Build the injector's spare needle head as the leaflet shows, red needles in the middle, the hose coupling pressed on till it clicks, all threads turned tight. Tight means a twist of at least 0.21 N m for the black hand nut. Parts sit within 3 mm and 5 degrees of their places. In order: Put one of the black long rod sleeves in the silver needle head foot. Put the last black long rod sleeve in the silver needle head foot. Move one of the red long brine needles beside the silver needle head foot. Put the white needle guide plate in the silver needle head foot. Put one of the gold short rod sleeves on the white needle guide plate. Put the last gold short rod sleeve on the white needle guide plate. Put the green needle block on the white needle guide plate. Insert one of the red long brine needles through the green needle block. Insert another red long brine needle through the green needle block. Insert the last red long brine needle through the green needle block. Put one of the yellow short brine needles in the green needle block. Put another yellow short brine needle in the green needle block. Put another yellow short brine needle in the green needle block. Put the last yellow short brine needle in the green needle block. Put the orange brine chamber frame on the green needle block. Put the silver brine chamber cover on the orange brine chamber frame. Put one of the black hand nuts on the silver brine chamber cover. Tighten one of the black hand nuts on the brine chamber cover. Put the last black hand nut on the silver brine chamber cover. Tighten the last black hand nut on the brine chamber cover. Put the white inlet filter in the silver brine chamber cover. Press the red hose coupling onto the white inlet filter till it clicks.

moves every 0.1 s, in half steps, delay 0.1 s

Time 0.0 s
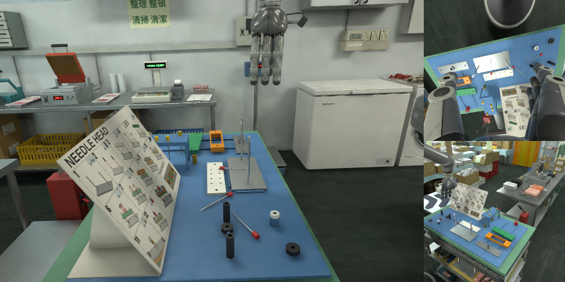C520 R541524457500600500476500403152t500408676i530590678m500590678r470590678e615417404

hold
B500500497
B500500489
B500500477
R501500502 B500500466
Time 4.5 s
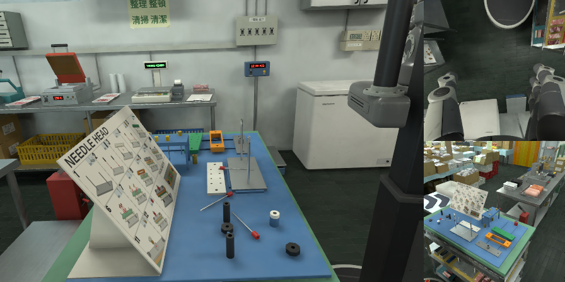C520 R708524557500600500401500515152t500408676i530590678m500590678r470590678e663417478

R497502502 B514500541
B517500550
B519501558
B521501564
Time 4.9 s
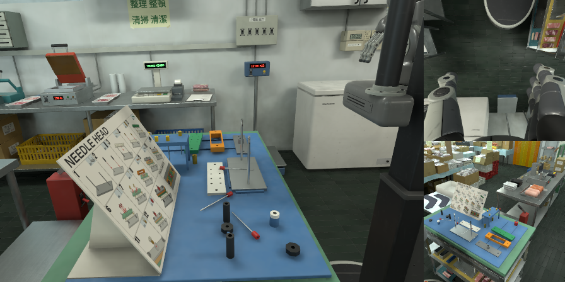C520 R692524570500600500400500502152t500408676i530590678m500590678r470590678e658417485

R498500501 B523501569
B525501574
B526502579
B527502582
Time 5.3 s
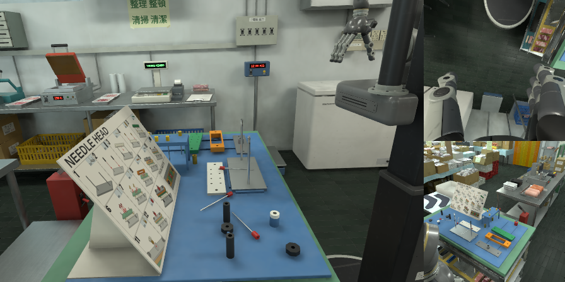C520 R663524586500600500402500481152t500408676i530590678m500590678r470590678e648417495

B528502582
B528502582
B527502581
B526502578
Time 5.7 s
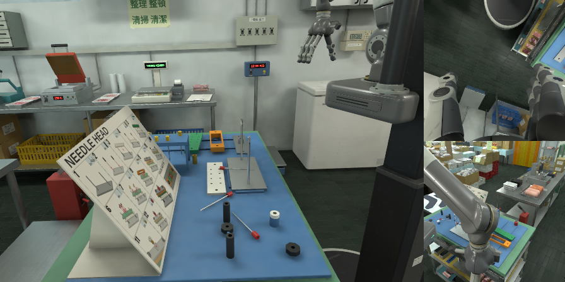C520 R625524597500600500409500458152t500408676i530590678m500590678r470590678e633417505

B525502575
B524502570
B522502563
B519501556
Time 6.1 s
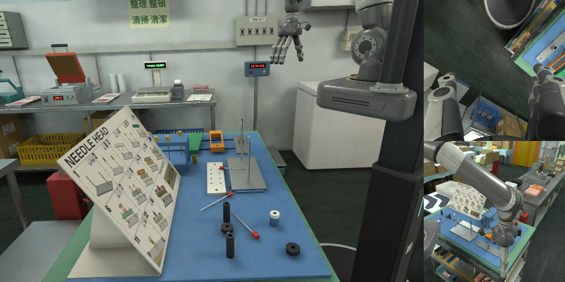C520 R590524598500600500421500439152t500408676i530590678m500590678r470590678e618417510

B517501548
B514501540
B511501532
R503500501 B508501522
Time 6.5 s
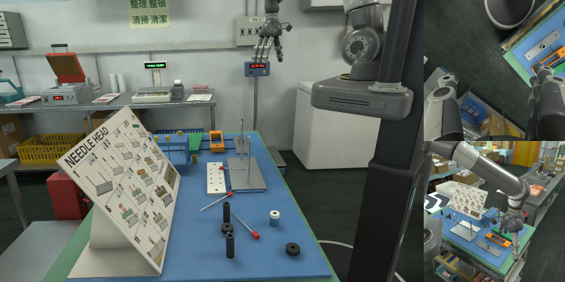C520 R568524595500600500430500428152t500408676i530590678m500590678r470590678e608417512

B505501512
B501501505
R503498501 B500501509
B500501520
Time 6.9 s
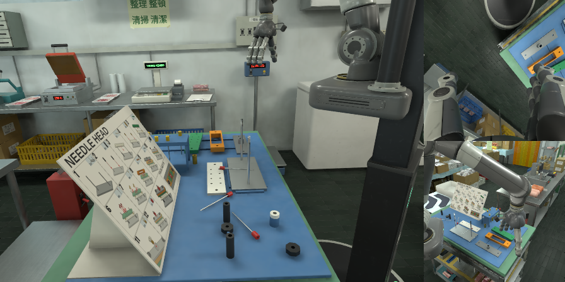C520 R563524593500600500433500426152t500408676i530590678m500590678r470590678e604417512

R497500499 B500501532
B500501542
R499500498 B500501552
B499501561
